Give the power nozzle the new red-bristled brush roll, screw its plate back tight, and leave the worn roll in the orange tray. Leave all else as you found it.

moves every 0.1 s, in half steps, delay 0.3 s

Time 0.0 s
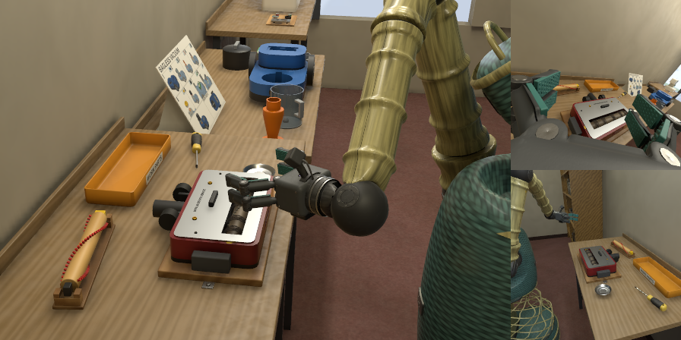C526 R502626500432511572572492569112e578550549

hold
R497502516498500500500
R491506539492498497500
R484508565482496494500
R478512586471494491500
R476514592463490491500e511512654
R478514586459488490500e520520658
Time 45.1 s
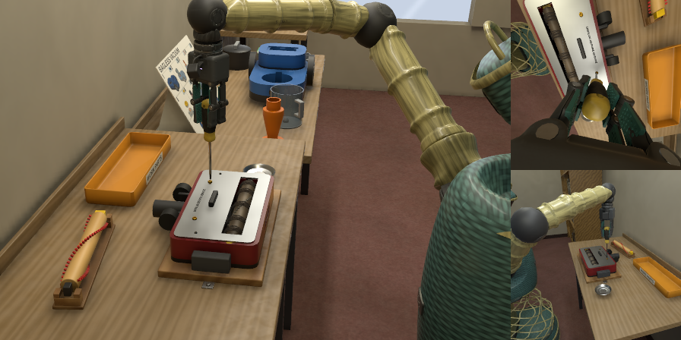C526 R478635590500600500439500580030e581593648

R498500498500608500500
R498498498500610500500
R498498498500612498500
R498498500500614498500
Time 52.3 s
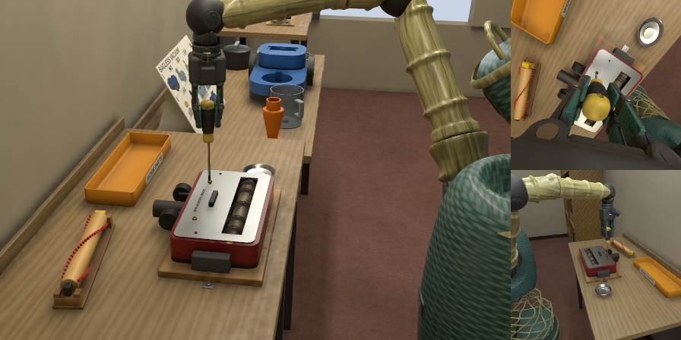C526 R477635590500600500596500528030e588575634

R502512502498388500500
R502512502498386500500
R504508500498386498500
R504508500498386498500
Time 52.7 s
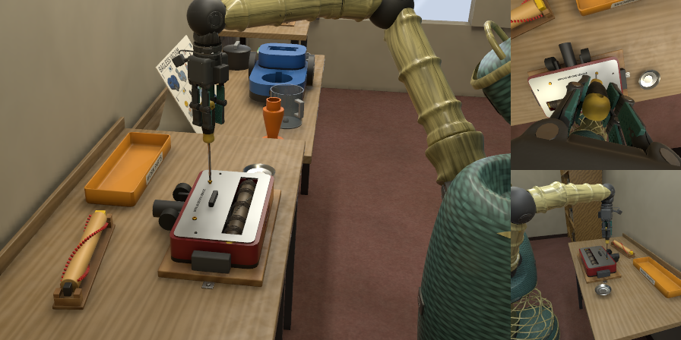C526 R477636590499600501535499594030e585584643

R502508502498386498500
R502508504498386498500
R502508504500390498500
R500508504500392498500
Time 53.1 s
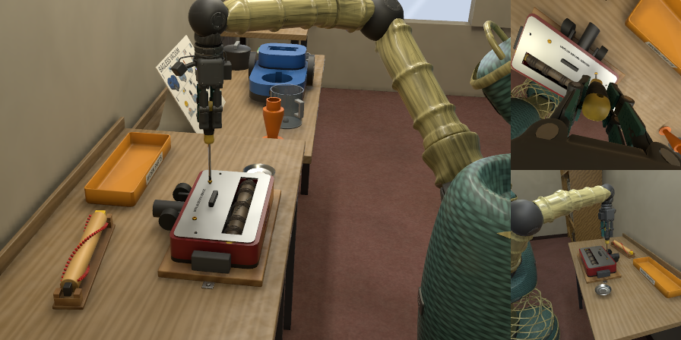C526 R478636590499600501463499593030e581593649

R500508502500392498500
R500506502500392498500
R500506502500390500500
R498506504500392500500
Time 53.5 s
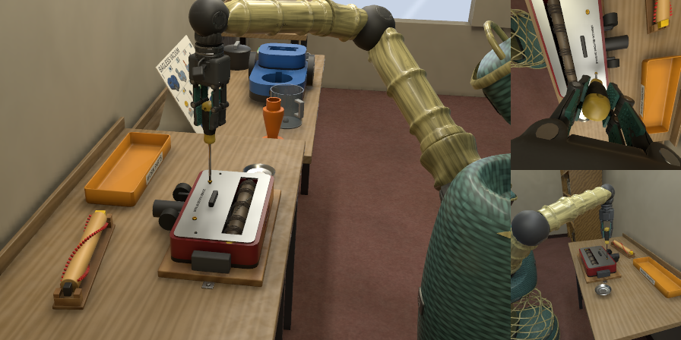C526 R478636590500600500407500538030e578600653

R498506504500392500500
R498506502500392500500
R498506502500392500500
R498506502500394500500
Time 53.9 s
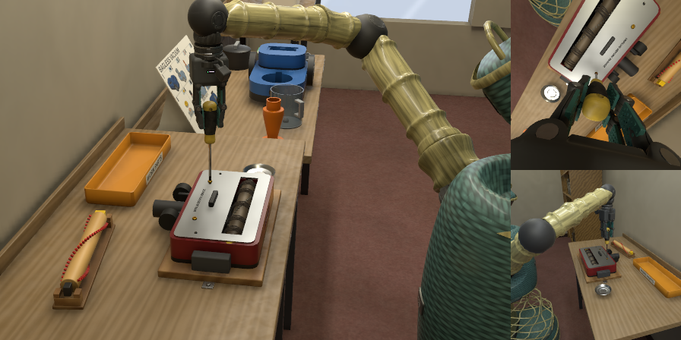C526 R477636591500600500408500460030e574606655

R498506500500392502500
R498506500500392502500
R496506500500392502500
R496506500500398502500
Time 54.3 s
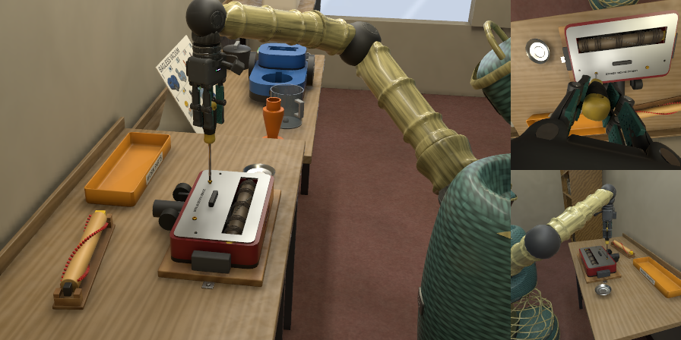C526 R477636591500600500474500403030e571611656

R498506500500432502500
hold
R498506500500494502500
hold
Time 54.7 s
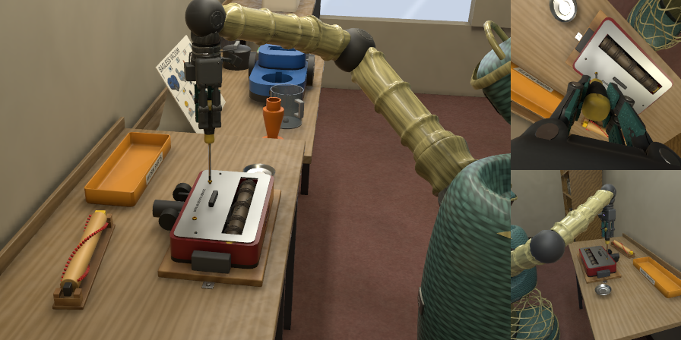C526 R477636590501600500537500407030e569615657

hold
R500502502
R500500502
R498494502
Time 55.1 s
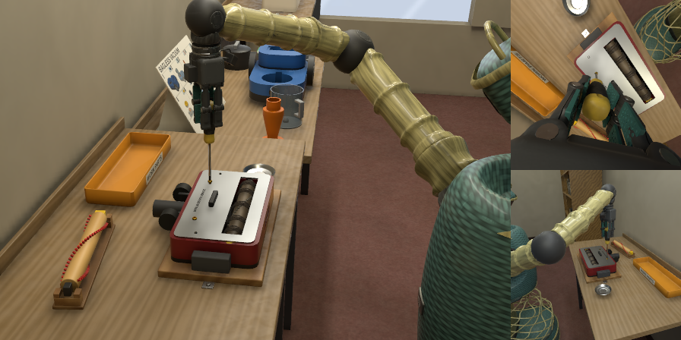C526 R477636590501600500542500409030e568615657

R498488500
R500482498
R502480498
R501480494500516500500
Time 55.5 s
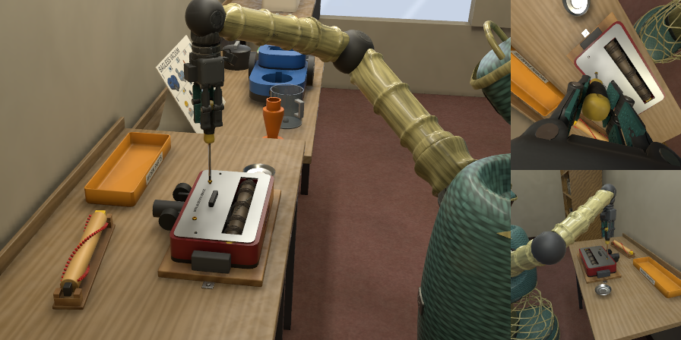C526 R476636591501600500542499409030e568615657

R497478488500538500500
R496480478500558500500e493478483
R497482470500572500500e492476479
R497490468500584498500
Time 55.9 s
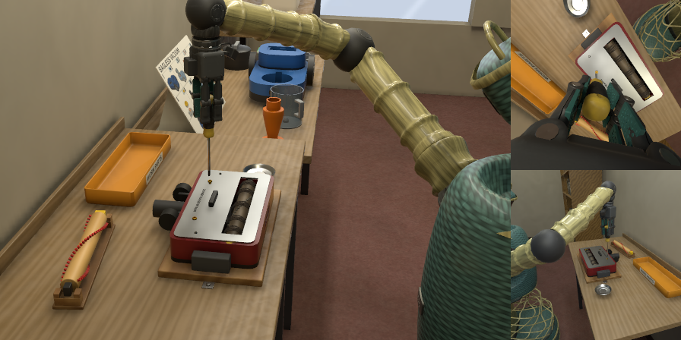C526 R476632590500600500534500406030e568612655

R495492465500596498500
R497494466500600500500
R497494468500602500500
R496496472500602500500
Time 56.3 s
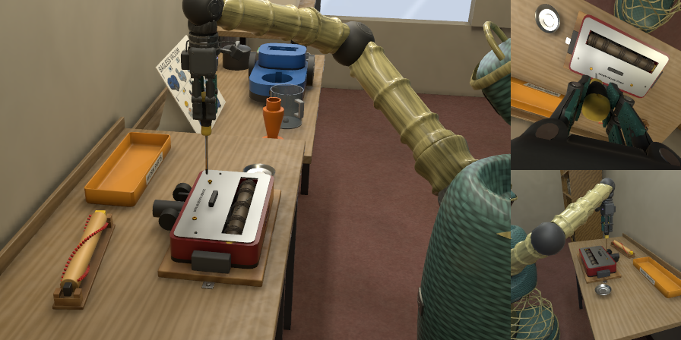C526 R475629584500600500477500403030e567606650

R494498471500604500500
R496498472500602500500
R496498474500602500500
R496498474500604500500
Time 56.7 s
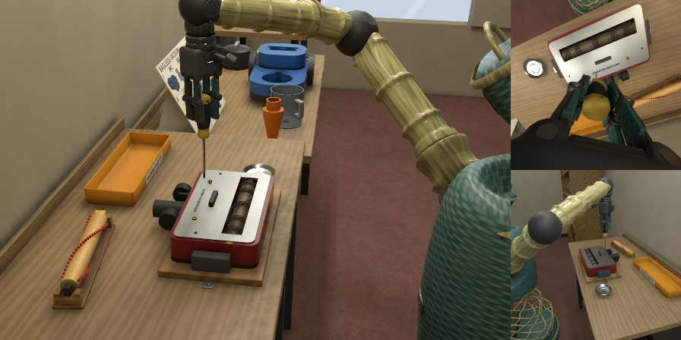C526 R474628577500600500416500447030e568597645

R496500474500606500500
R496498474502608500500
R498498474500608500500
R496498474500608500500
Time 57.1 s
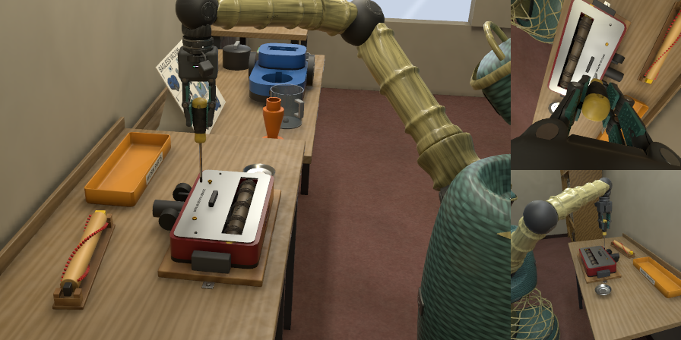C526 R473628571500600500402500521030e570588638

R496498474500606500500
R496498472500608500500
R496498472500608500500
R496500474502608498500
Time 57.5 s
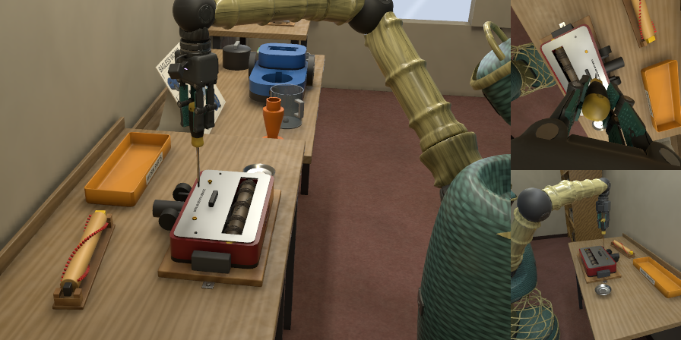C526 R472628565500600500457500590030e573578629

R496500474502608498500
R494500471500608500500
R497500470500608502500
R497502470502608500500
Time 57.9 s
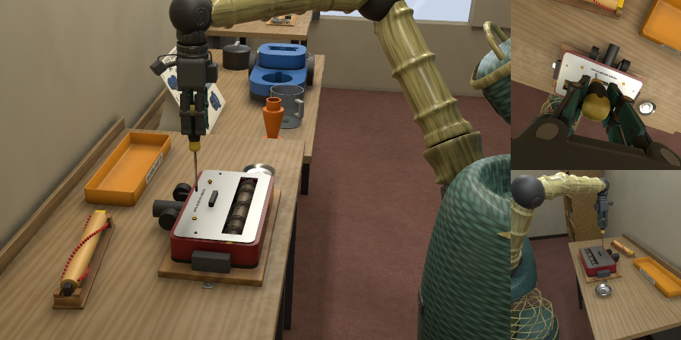C526 R471628560501600500527500596030e576568616

R495502467502608500500
R495504465500602500500e506470432
R497508468500594500500e490496479
R496512474500582500500e477514514
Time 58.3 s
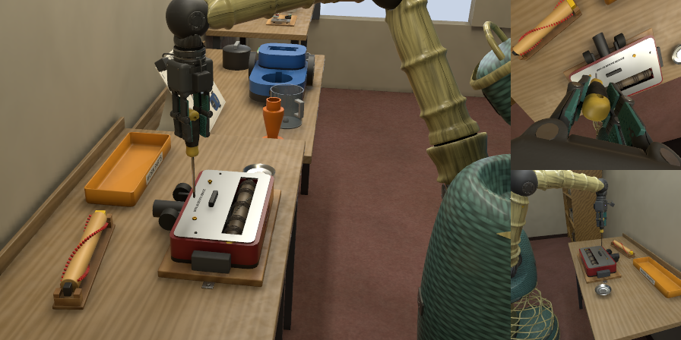C526 R470628554500600500589500546030e580558599

R496514478500568500500e469524529
R498514480500552498500e471526534
R499514488500536500500e475524530
R498512496498522500500e484516523
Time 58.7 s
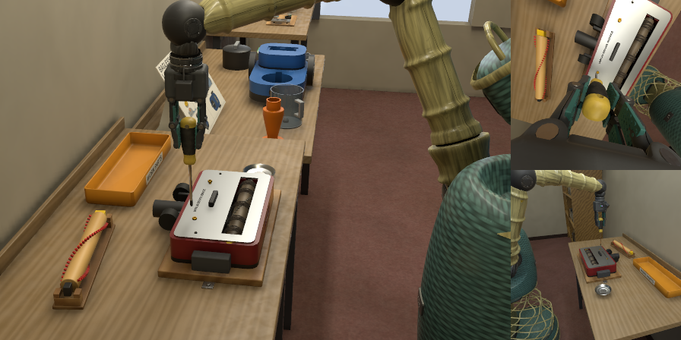C526 R469631547500600500598500481030e576559598

R500504498498510500500e493508511
hold
hold
hold
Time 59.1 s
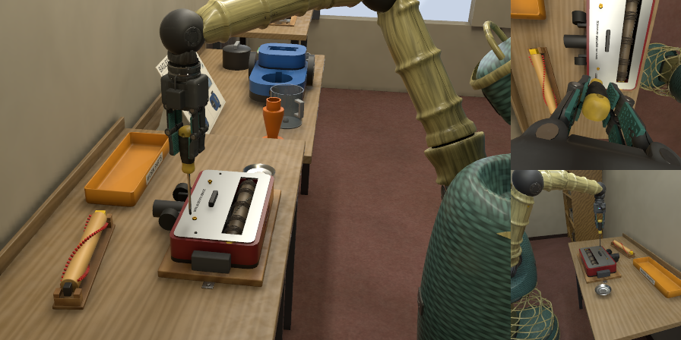C526 R468633545500600500591500458030e573563603

R505504508e501506514
R511508515e501514530
R511508517e499516534
R507506513e498514528
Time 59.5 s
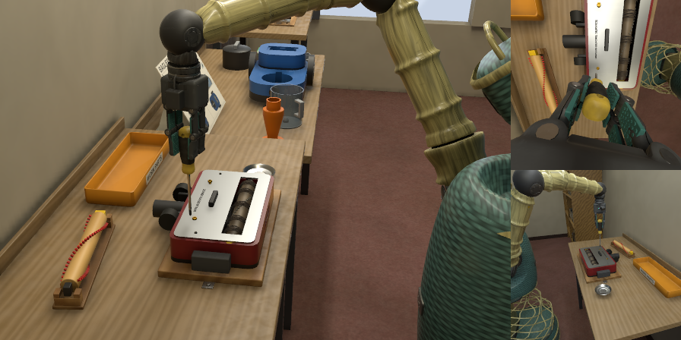C526 R469634546500600500591500458030e573563604

R504502504e497510516
R502502500
R500510500
R500516500
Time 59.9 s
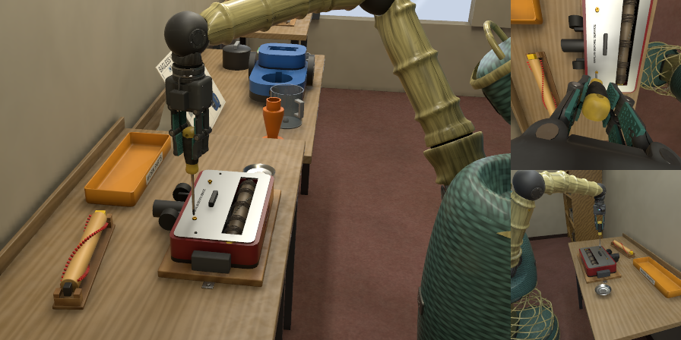C526 R470635548500600500591500458030e573566610

R500512500
hold
hold
hold
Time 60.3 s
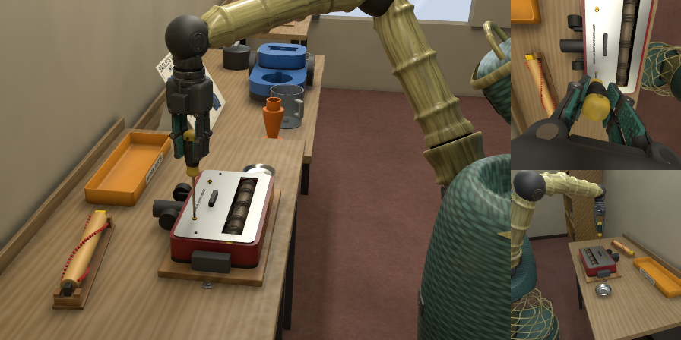C526 R471637549500600499591500458030e572567611

R500508498502474500500
R500508498502442500500
R500508500500416500500
R498508500498398498500
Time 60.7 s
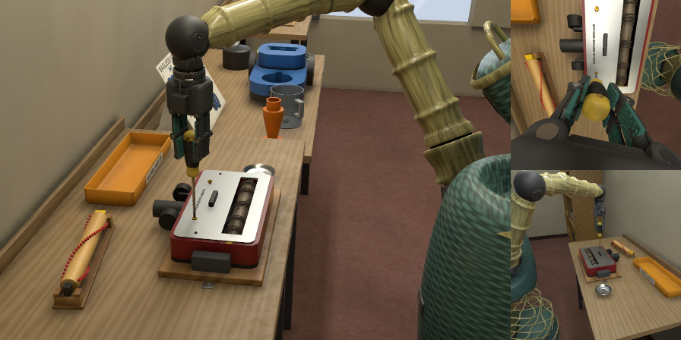C526 R471637548500600500595501470030e572567611

R500506500498390500500
R500506498498390500500
R502506498498388500500
R500506500498388498500
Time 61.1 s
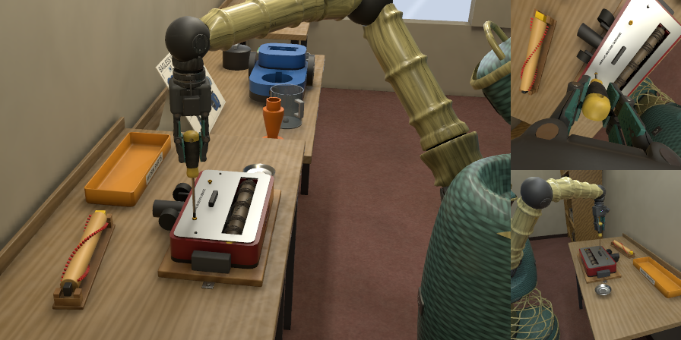C526 R471637548500600501590500543030e566576620

R500506500498388498500
R502506500498390498500
R502506500498386498500
R502506500498388498500e468550525
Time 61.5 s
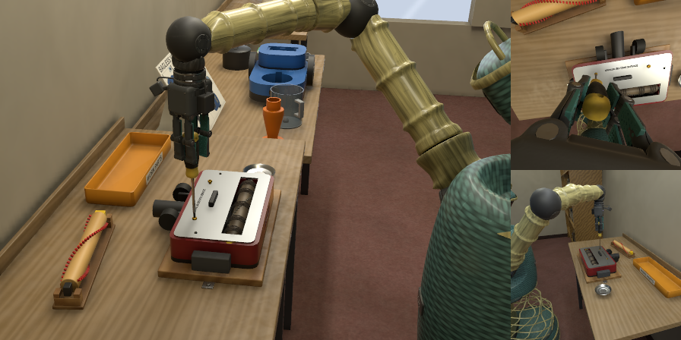C526 R470637548499600501539500592030e560585627

R502506500500390498500
R502506500500388498500
R502506502500388498500
R500506502500388498500
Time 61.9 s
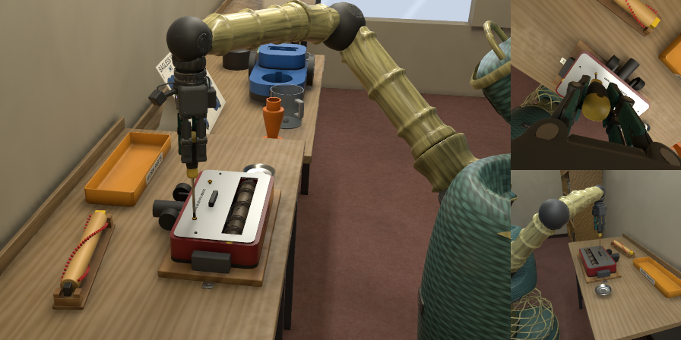C526 R471637548499600500458500591030e555595632

R500506502500390498500
R500506500500392500500
R500506500500394500500e475542510
R500506500500396500500
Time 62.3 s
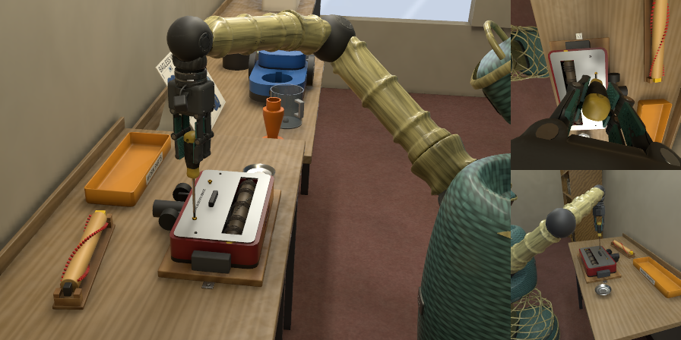C526 R471637548500600500405500530030e550602635

R500506502498394498500
R500506500498392498500
R500506500500394498500
R500506500500394498500
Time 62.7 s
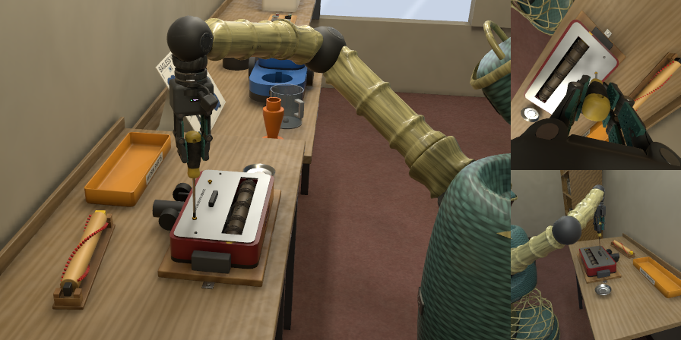C526 R471637548499600500417499445030e546610637

R500506500500394498500
R500506500500394498500e478538500
R500506500500418498500
R498506500500458498500
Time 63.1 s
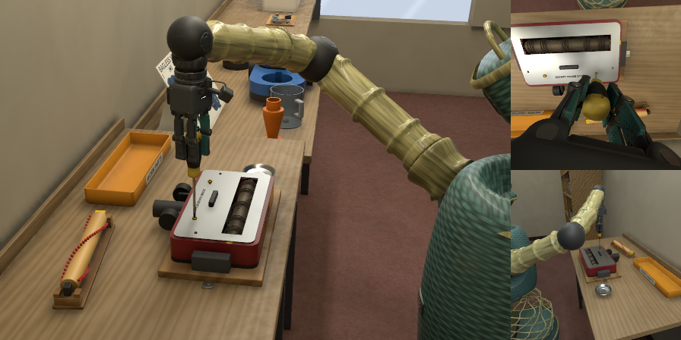C526 R471637548499600500480499402030e542616638

hold
hold
R500496498e504486496
R500488498502506500500e512470495
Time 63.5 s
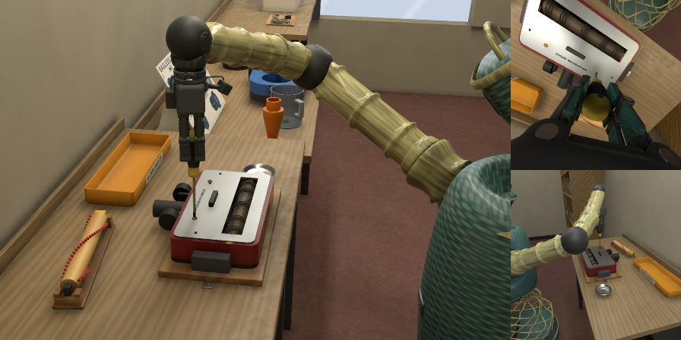C526 R471637549500600499508499400030e540620638

R500488498502532500500e519460494
R502492496500560500500
R500498498500576500500
R500500500500590500500
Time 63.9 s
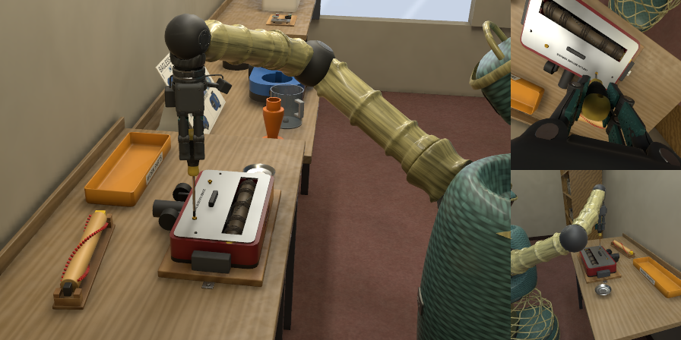C526 R471636548500600500498500400030e542615637

R502498498500600500500
R502496498502606500500
R502498498502608500500
R500500498500608500500
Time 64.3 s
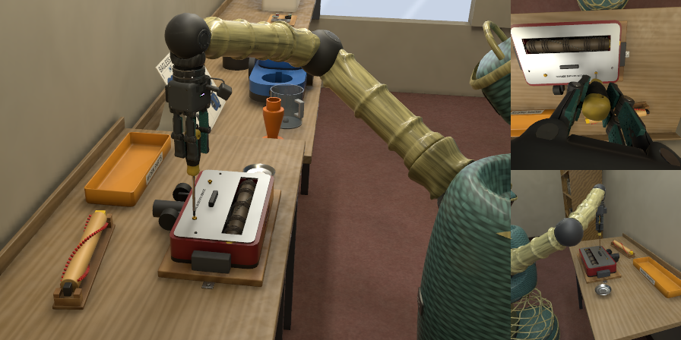C526 R471636548500600500430500429030e546608636

R500498500500608500500e519470494
R500498498500610500500
R500500498500608500500
R500498498500608500500
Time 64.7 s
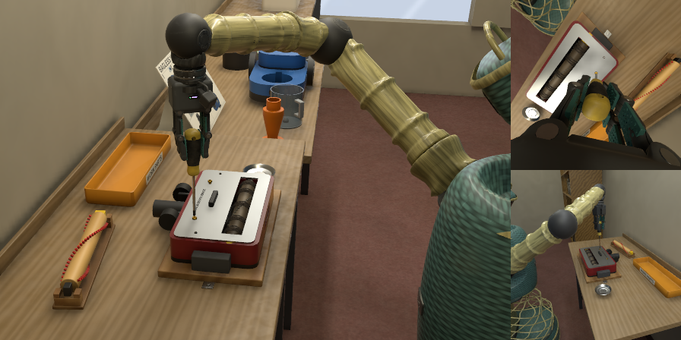C526 R471636548500600500400500493030e551601634

R500498498500608500500
R500498498500608500500
R500498498502610500500
R500498500502606500500
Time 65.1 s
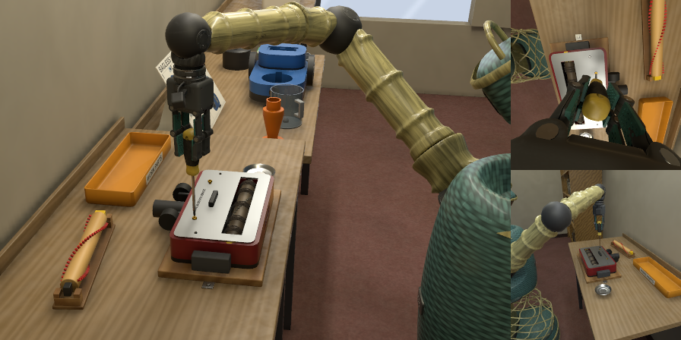C526 R471636548500600500434500575030e556592631

R500500498500594500500e518474483
R500500500500590500500e511486491
R498500500500596500500
R500498498500606500500
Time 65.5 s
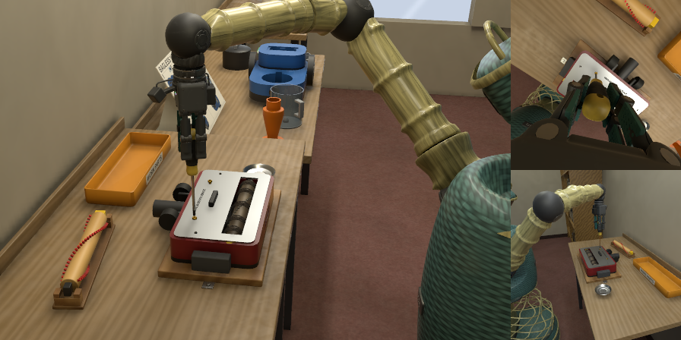C526 R471636548500600500495500600030e561584627

R502496498502612498500
R500498500502614498500
R498502500500614500500
R500502500500612500500
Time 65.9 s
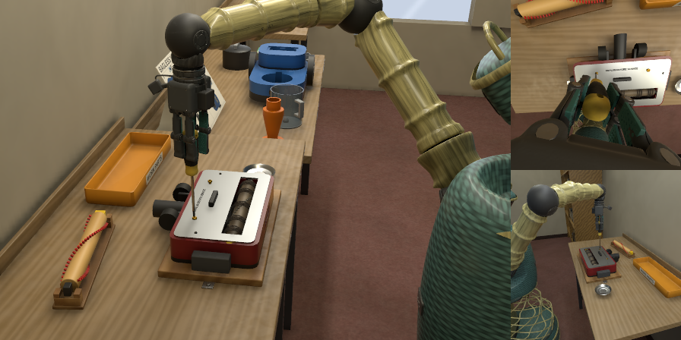C526 R471636548500600500567500574030e565577621

R502506500502576500500
R500512500e510482481
R498512500500482500500e498502502
R500506500500450500500
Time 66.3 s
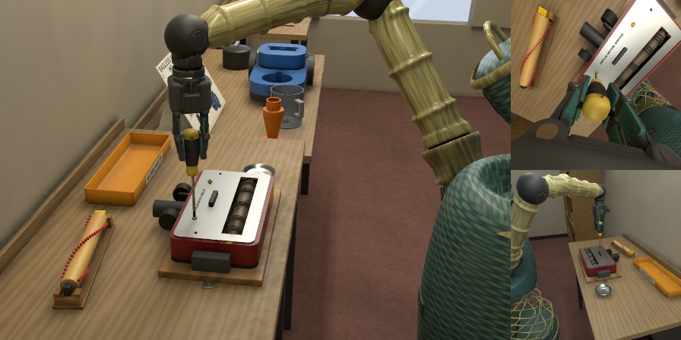C526 R471636548500600500600500509030e571568612

R500506498500422500500
R500506500498402500500
R500506500498394500500
R500506500498390500500
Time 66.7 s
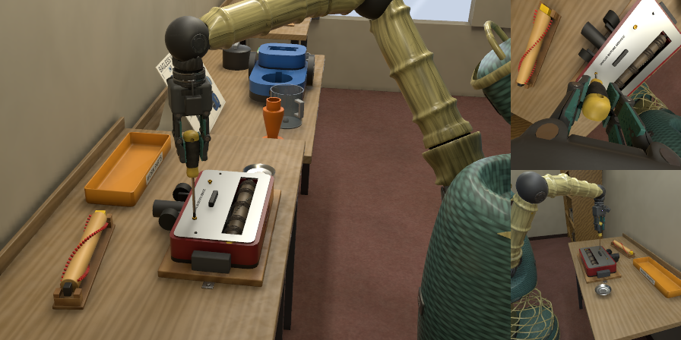C526 R471637548500600501592500539030e569570614

R500506500498388500500
R500506500498390498500
R502506500498390498500
R502506500498390498500
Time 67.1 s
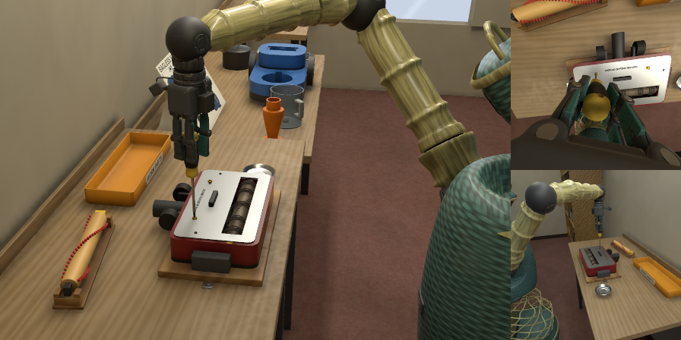C526 R471637548499600501536499593030e563580623

R502506502498390498500
R500506502498390498500
R500506502498390498500
R500506502500390500500
